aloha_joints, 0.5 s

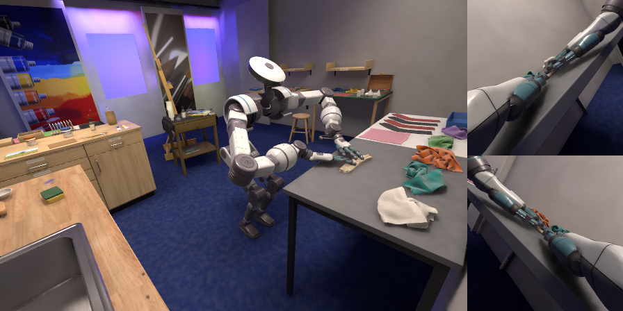R joints 104 41 -98 135 1 -66 82, 599 61 747, 36 23 -90, 78 45 43, 35, tips 72 128 92, 38 177 119, 6 190 126. L joints 120 83 -115 135 -1 -25 79, 602 241 747, 37 -22 -90, -78 45 -43, 36, tips 73 -128 92, 38 -177 119, 6 -191 124. Torso joints 284. Base. Camera 1107 -1068 1407, -72 57 -41, 65 76 -8
[2.098, 1.445, -2.006, 2.353, -0.025, -0.436, 1.385, 0.30, 0.073, -0.128, 0.092, 0.038, -0.177, 0.119, 0.006, -0.191, 0.124, 1.814, 0.723, -1.709, 2.354, 0.015, -1.147, 1.434, 0.29, 0.072, 0.128, 0.092, 0.038, 0.177, 0.119, 0.006, 0.190, 0.126, 0.284, 0.000, 0.000, 0.000]

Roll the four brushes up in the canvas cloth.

[2.166, 1.404, -2.060, 2.311, -0.007, -0.427, 1.399, 0.29, 0.072, -0.128, 0.092, 0.038, -0.177, 0.120, 0.006, -0.189, 0.126, 1.823, 0.723, -1.696, 2.312, 0.040, -1.104, 1.423, 0.30, 0.072, 0.128, 0.092, 0.038, 0.178, 0.119, 0.006, 0.190, 0.126, 0.284, 0.000, 0.000, 0.000]
